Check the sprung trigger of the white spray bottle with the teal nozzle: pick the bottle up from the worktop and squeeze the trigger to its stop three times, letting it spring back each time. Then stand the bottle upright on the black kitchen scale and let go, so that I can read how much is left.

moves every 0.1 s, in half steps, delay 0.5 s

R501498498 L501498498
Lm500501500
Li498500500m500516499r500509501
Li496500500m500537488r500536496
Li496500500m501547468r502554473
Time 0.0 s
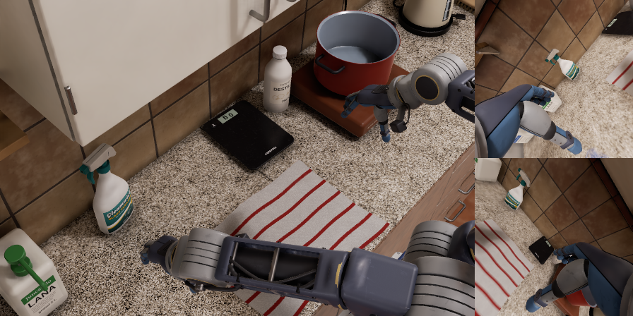C551 R570722458500600500427500569080t513490603i518589604m503590605r489590602e645675381 L478734381500600500573500431081t513510603i518411604m503411605r489410602e566665331

Li497500500m502536463r502545457
Lm501516473r502521462
Lm501504488r501504480
Lm500502494
Rt500501500i500499500m500499500r500499500 Lt500499500i500501500m500501496r500499495
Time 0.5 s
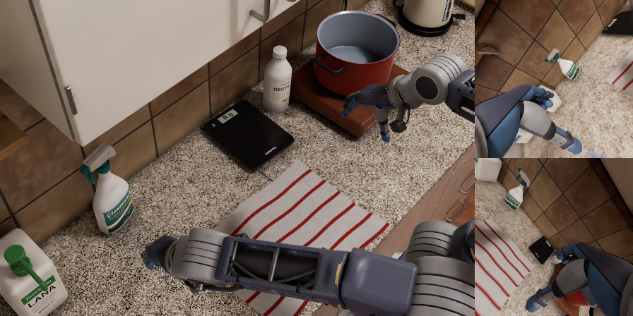C551 R570722458500600500427500569080t513490603i518589604m503590605r489590602e645675381 L477734381500600500573500431069t513510603i514411604m504447593r489446597e566665331

R490504502497502501500t500505501i500495501m500495500r500495500 L504500506501502503500t500496501i500504501m500500497r500499496
R472512507492504498500t500504501i500494501 L505498518501504503500t500479504i500521504m500500497r500500497
R449522514484508497500t500505501m500495500r500495500 L506498534501508507500t500497501i500502501m500500499r500500499
R426530521477512498500t500506501i500497500m500500501 L505496551503512512500
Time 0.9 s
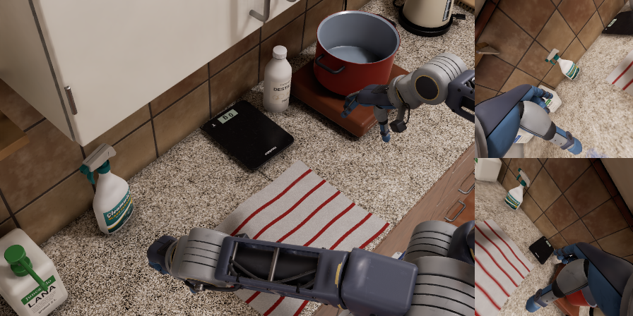C551 R570722458500600500427500569080t513490603i518589604m503590605r489590602e645675381 L477734381500600500573500431060t513510603i513411604m505464565r492467559e566665331

R412536523473512501500t500511501i500495501m500499500 L507496561502516514500
R408538523473512501500t499500500i500501500m500498500 L510496564501518516500
R408538521474510503500t500497500i500502500 L511496561500518518500
R411538520473510505500m500499500 L510496558499518517500
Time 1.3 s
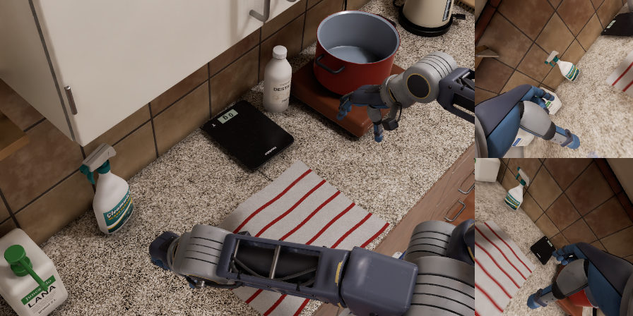C551 R564725459501600493430505571077t513494604i518583605m503585605r490585602e638671386 L478734385497600500570502429042t513499606i513424607m505464562r492466555e566665331

R411540520474508508500 L509496553499518517500
R411542520475506510500 L508496550498518519500
R412542518476506513500 L507496545498518519500
R412542518477506516500 L508496544496518518500
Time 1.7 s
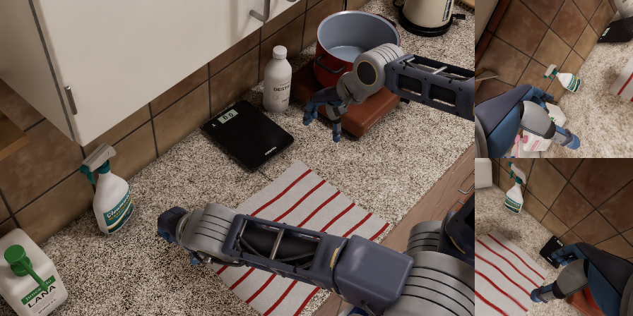C551 R542734465498596471436521574073t512497605i518582606m503583605r490583602e615664399 L479733400484599502559512420053t513506605i513415605m505464562r492466555e564664332

R413544517479504517500 L509498542496518518500
R413544517478504518500 L508496539495518520500
R413544517479502521500 L509496537495518520500
R414544515480502524500 L507498536495518520500
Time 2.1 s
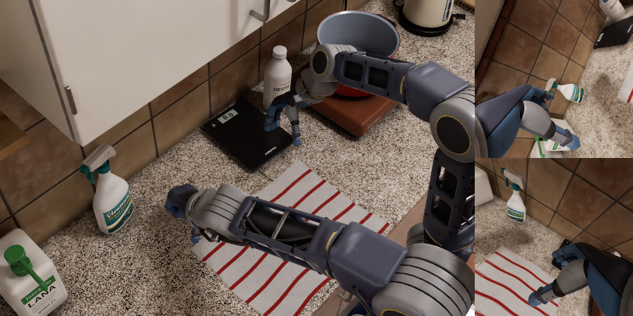C551 R524742468491589456438530573074t512496605i518583606m503583605r490583602e588664408 L480733410473596503547516413054t513506605i513415605m505464562r492466555e561664335

R414546515481502526500 L508498535496518518500
R414548515481502526500 L506498534494518517500
R414548513482500529500 L506498534493516519500
R414548513483500532500e447564557 L507498532493516519500
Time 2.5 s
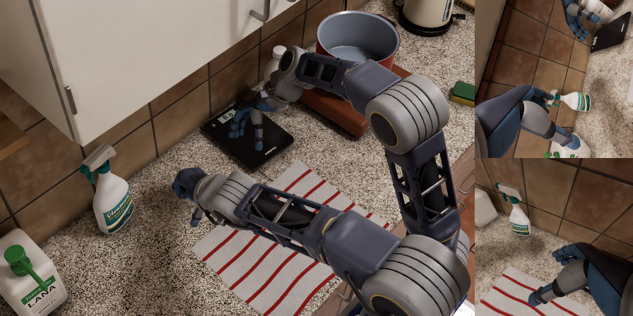C551 R505752472479579442435533569074t513496605i518583606m503583605r490583602e568672418 L481732419460592504532519407054t513506605i513415605m505464562r492466555e559663338

R417548512485500533500 L508498530495516520500
R418548510485500533500 L508498530495518520500
R420546511487500533500 L509498528493518519500
R422546510488500534500 L507496528493516519500
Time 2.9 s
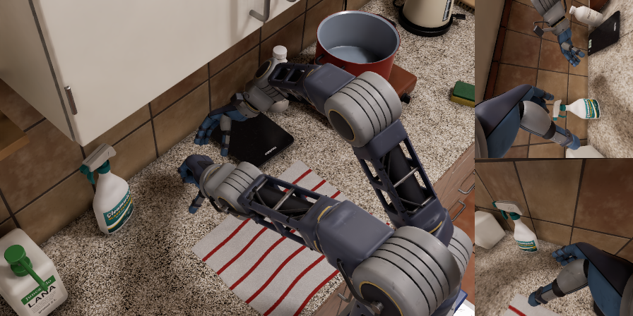C551 R485762475465565432429530564074t513496605i518583606m503583605r490583602e555683431 L482732427448585506517518403054t513506605i513415605m505464562r492466555e556663341

R426546507488500534500 L505498527494516517500
R429544506488498534500 L506498525494516517500
R440536505490498531500 L506498520496512514500
R458526505494500522500 L503498512498508510500
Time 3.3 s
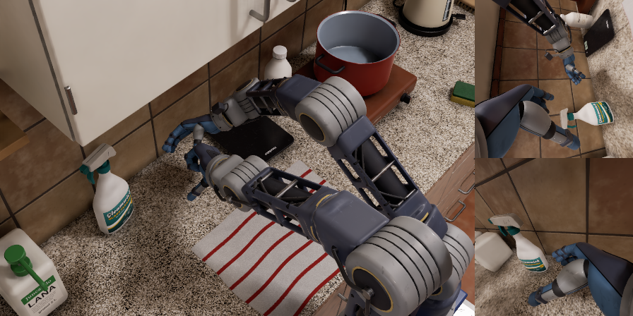C551 R466772478452546425423519561074t513496605i518583606m503583605r490583602e545699443 L483732434438577510502515401054t513506605i513415605m505464562r492466555e555663344

R477514502498502514500 L504498506497504505500
R489506499 L504498502
R496500498499500502500
hold
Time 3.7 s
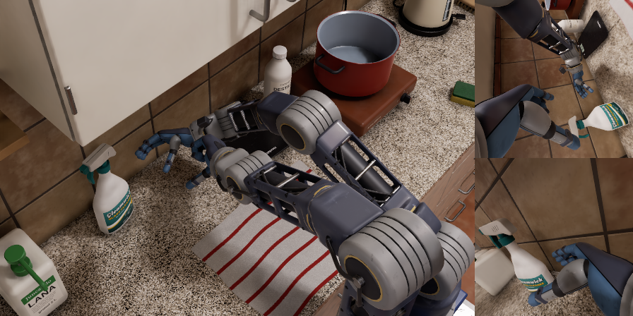C551 R451781480444527422419504559074t513496605i518583606m503583605r490583602e539719453 L483732439430570514490510401054t513506605i513415605m505464562r492466555e553663347

hold
hold
hold
hold
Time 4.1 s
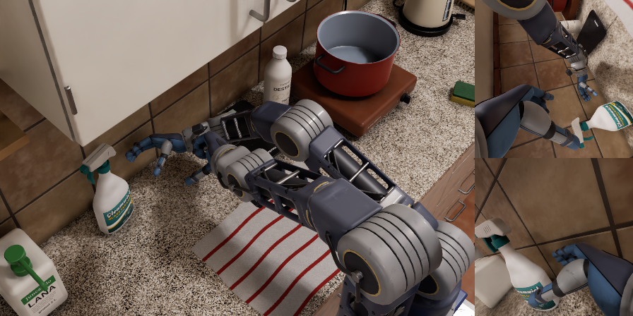C551 R447783480442523422419500559074t513496605i518583606m503583605r490583602e538725455 L483732440429568515488509401054t513506605i513415605m505464562r492466555e553663348

R504496497 L504496497
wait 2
R499498497
R492502489
R483506479
R472512469500498500500e479516484
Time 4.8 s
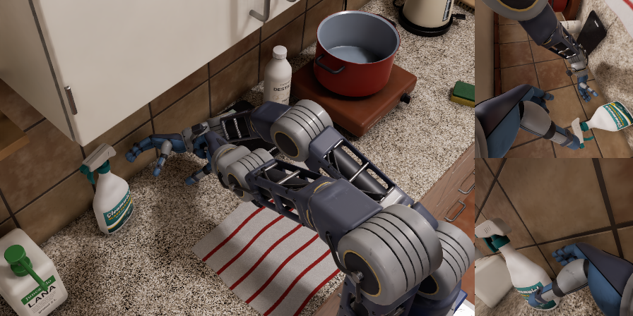C551 R447783480442523421419500559074t513496605i518583606m503583605r490583602e538724455 L484731440429568515488509401054t513506605i513415605m505464562r492466555e553663348

R463516461500496500500
R459518455
R461518455501498503500
R460516457
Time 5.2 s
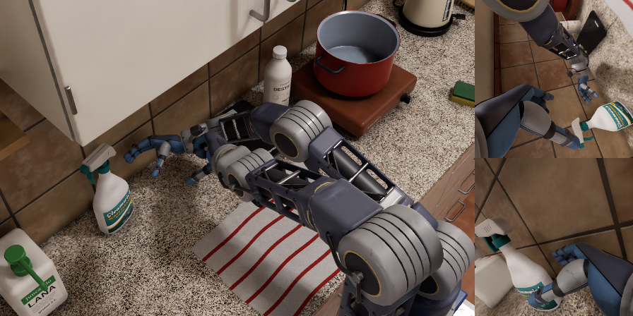C551 R445784478442523421419500559074t513496605i518583606m503583605r490583602e537725454 L483731440429568515488509401054t513506605i513415605m505464562r492466555e553663348

R461516460500498500500
R471512467500498500500
R482508478500498500500t500504500i500495500m500495500r500494500
R491502487t500510500i500489500m500488500r500488500
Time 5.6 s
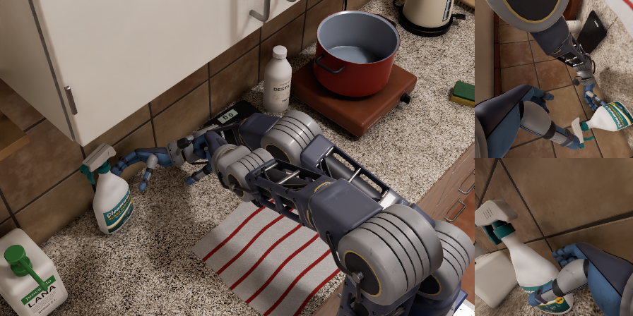C551 R437788469444522420418500557074t513496605i518583606m503583605r490583602e532729450 L484731440429568515488509401054t513506605i513415605m505464562r492466555e553663348

R496500494i500489500r500488500
Rt500508500i500490500m500488500r500488500
Rt500508500i500489500m500501500r500501500
Rt500498500i500501500m500500499r500500499
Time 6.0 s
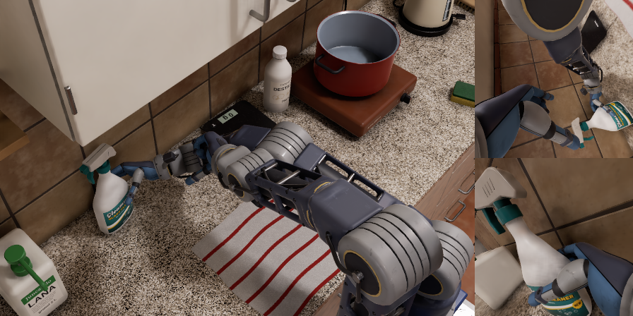C551 R430791463445522419417500556072t513497605i518582606m503582605r490582602e529734448 L483731440429568515488509401054t513506605i513415605m505464562r492466555e553663348

Rt501511499i500496499m500497499r500499500
Rt501524497i499488499m500492499r500496500
Rt502534493i499482497m500489498r500495500
Rr500495500
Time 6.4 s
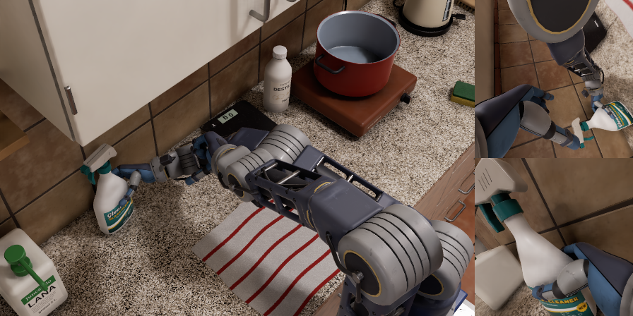C551 R429792462445522419417500556053t513505605i518570606m503571606r490571602e528734447 L483731440429568515488509401054t513506605i513415605m505464562r492466555e553663348

Rt502534492i500480497m500487498r500495500
Rr500495500
hold
Rr501495499
hold
R504486497 L506500507500504504500
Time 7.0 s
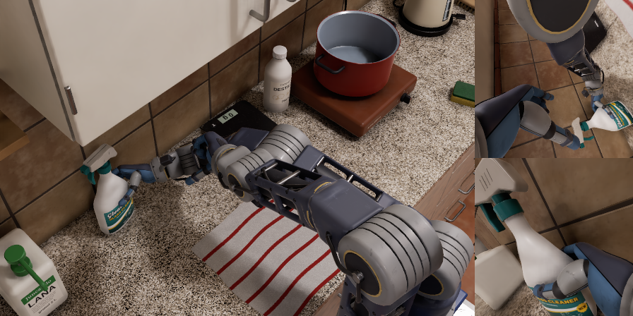C551 R430792462446522419417500556050t513508605i517570605m503570605r489571602e528734447 L483731440429568515488509401054t513506605i513415605m505464562r492466555e553663348

R509466495 L510504525501510512500
R528446502499502502500 L514508542502516519500
R553434514499508502500e529418496 L517510552502522523500
R578440528500512500500t506535492m501489498e538414500 L518512555503526526500
R590456533500512500500e543426507 L519514553505528527500
R598472541500514500500 L517514548506530525500
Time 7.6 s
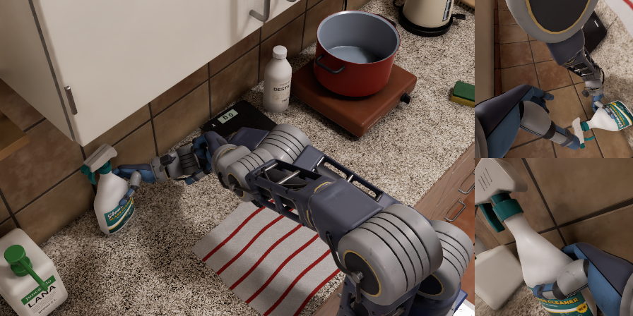C551 R430791462446523419417500556050t511507605i517569605m503570605r490571602e529732447 L484732442427567516486509401054t513506605i513415605m505464562r492466555e553663350

R598476541500514500500 L515514543507532523500
R598476541500514500500 L513514537510532522500
R598478541500514500500 L513514535510532522500
R598478541500514500500t507535492r500495500 L512512530510532522500
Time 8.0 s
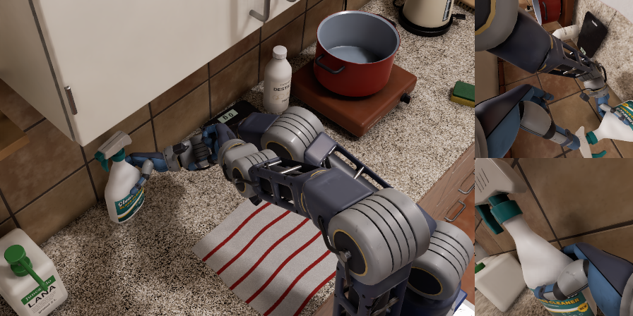C551 R445779467439522424422500562050t511507605i517569605m503570605r490571602e536715447 L487734455420551533466506406054t513506605i513415605m505464562r492466555e550664359

R596476540500514500500 L510512527509532519500
R581478534502512501500 L508510521508528515500
R557484524500508500500 L505506513507520512500
R533490513500504500500 L503502508505512509500
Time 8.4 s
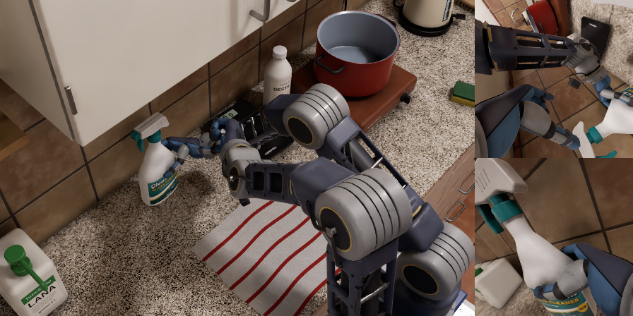C551 R463775475432522430428500570050t511507605i517569605m503570605r490571602e547704450 L490737463423537551446504416054t513506605i513415605m505464562r492466555e545665368

R519494507 L501500503503506504500
hold
R503494499 L503498499500502500500
hold
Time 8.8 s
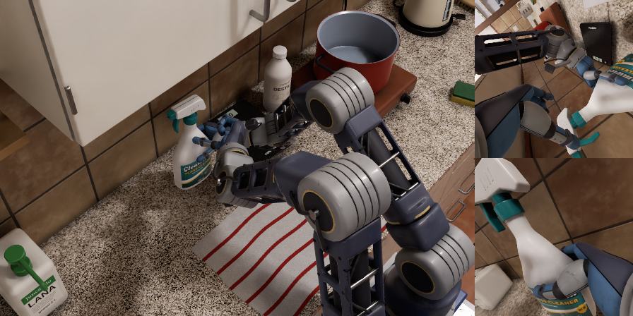C551 R481772483425523437436500577050t512507605i517569605m503570605r489570602e555697452 L492739470432524569429501430054t513506605i513415605m505464562r492466555e541668375

hold
hold
hold
hold
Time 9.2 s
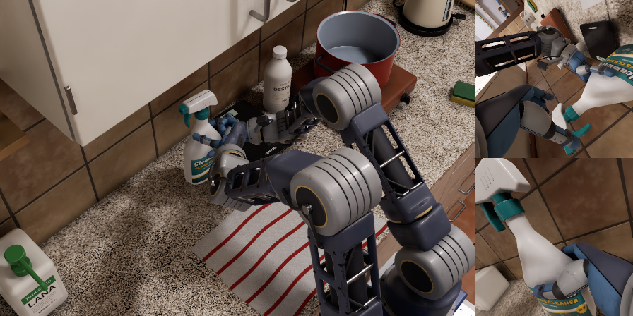C551 R484771485425523438437500577050t513507605i517569605m503570605r489570602e556697452 L492739471434521573426500433054t513506605i513415605m505464562r492466555e540669377

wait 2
R500496496 L491502509499498502500
L478508523
R501496498 L469512534
L467512538499500502500
L470510535
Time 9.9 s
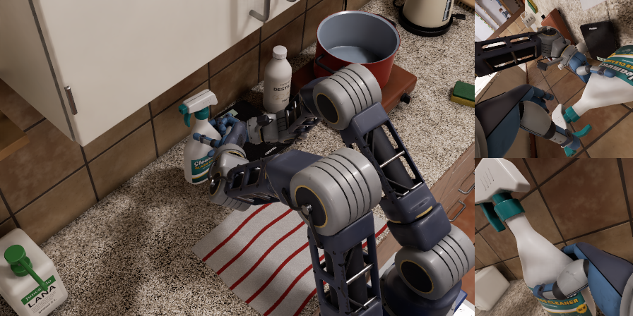C551 R484771485425523438437500577050t513507605i517569605m503570605r489570602e556697452 L492739471435521573425500433054t513506605i513415605m505464562r492466555e540669377

L477506527499498502500
L487502514
hold
hold
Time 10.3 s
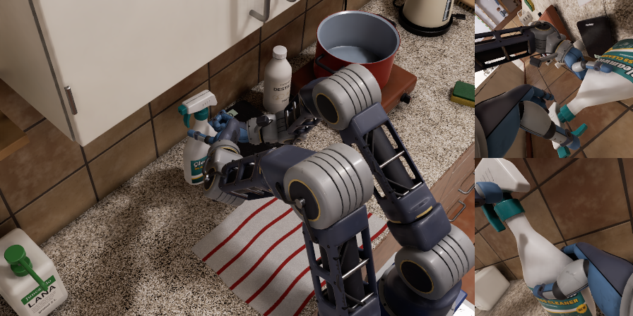C551 R484771485425523438437500577050t513507605i517569605m503570605r489570602e556697452 L487741477434521572426499433054t513506605i513415605m505464562r492466555e536672383

Lt500495500i500505500
Lt500489500i500511500
Lt500489500i500511500
Lt500491499i500510499
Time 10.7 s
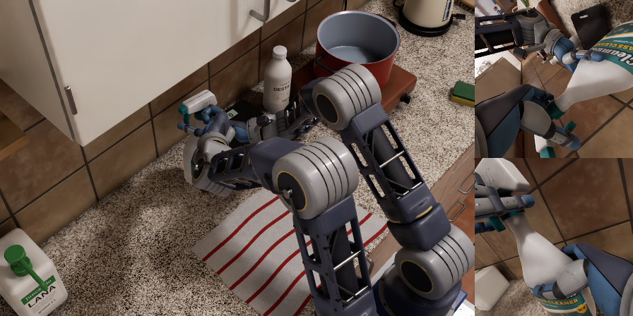C551 R484771485425523438437500577050t513507605i517569605m503570605r489570602e556697452 L483743482433521572427498432054t513506605i513415605m505464562r492466555e534674387

Lt500501500i499500500
Lt500487500i500514500m500500499r500500499
Lt501471497i502528496m500500497r500500497
Lt502460492i504538491
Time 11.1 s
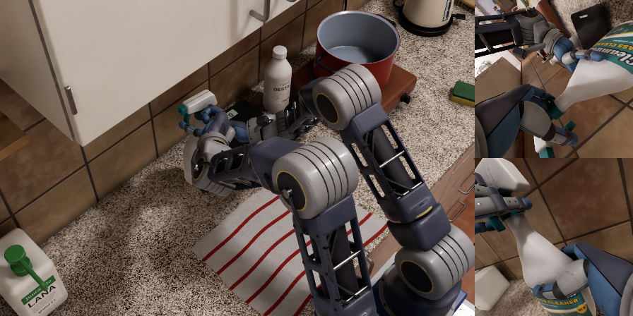C551 R484771485425523438437500577050t513507605i517569605m503570605r489570602e556697452 L483743482433520572427498432040t513497605i513425606m505464562r492466555e534674387

Lt501463492m500500497
Lt500464488i505538486m500500497r500500498
Lt499465488r500500498
Lt498465488m500500497r500500498
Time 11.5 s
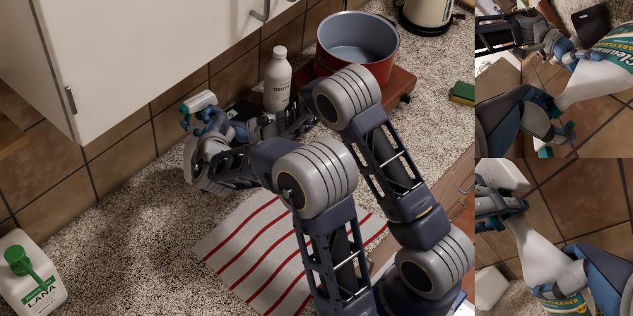C551 R484771485425522438437500577050t512507605i517569605m503570605r489570602e556697452 L483743482433521572427498432036t514494605i512428606m505464561r492466554e534674387

Li505539486r500500498
Lt498473493i504530492
Lt499491499i501511499m500500501r500500501
Lt500501500i499499500
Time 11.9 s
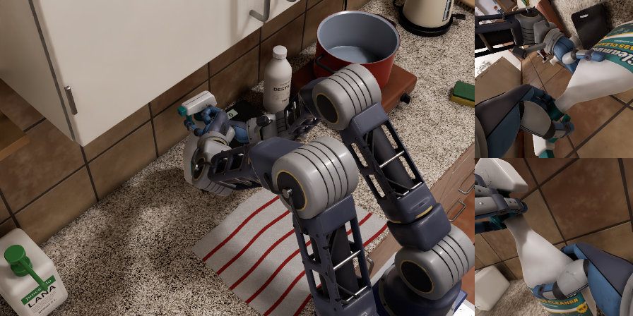C551 R484771485425523438437499577050t512507605i518569605m503570605r489570602e556697452 L483743482433521572427498432026t516487605i512432605m505464557r492466551e534674387

Lt500503500i500497500
Lt500502500i500498500
Lt500509499i500490500m500500503r500500502
Lt499509499i500489499m500500504r500500503
Lt498508499i500492499m500500504r500500503
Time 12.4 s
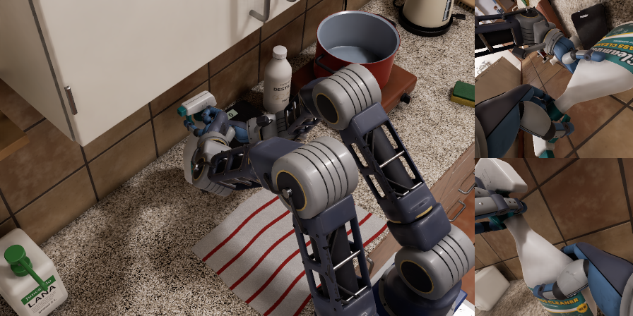C551 R484771485425523438437499577050t512507605i518569605m503570605r489570602e556697452 L483743482433520571427498432032t516491605i512429605m505464556r492466551e534674387

Lt498502500i500501500m500500503r500500503
Lt499499501i501504501
hold
Lt500498500
